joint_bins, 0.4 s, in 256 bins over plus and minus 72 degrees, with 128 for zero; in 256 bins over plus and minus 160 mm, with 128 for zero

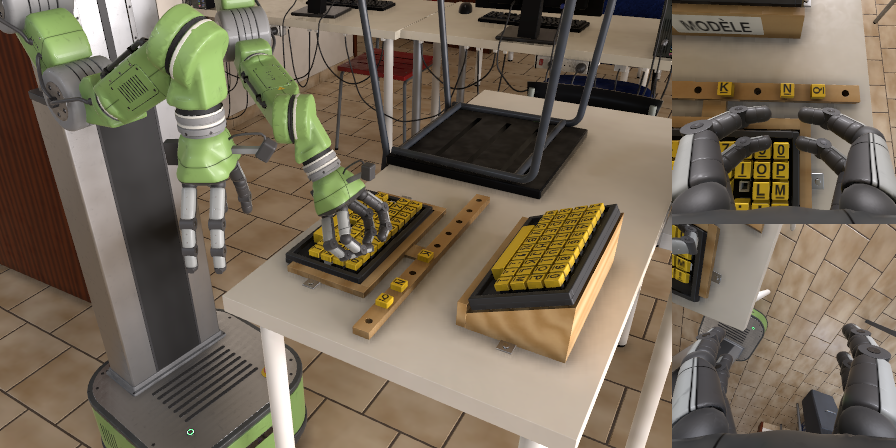R joints 1 0 28 91 108 163 162, 478 -197 210, 1 2 -100, 57 -82 -1, 126, tips 18 -74 147, 18 74 147, -18 74 147, -18 -74 147. L joints -27 -17 40 61 -4 -66 151, 530 61 69, 55 8 -83, 14 -99 0, 26, tips 18 21 130, 18 -21 131, -18 -21 131, -18 21 131. Torso joints 806. Base. Camera 1092 -634 653, -58 63 -51, 75 66 -4

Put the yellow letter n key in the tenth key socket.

128 127 128 128 128 128 128 255 128 128 128 128 128 128 128 128 128 128 128 128 136 152 117 108 128 137 119 52 128 128 128 128 128 128 128 128 128 128 128 128 128 128 128 128
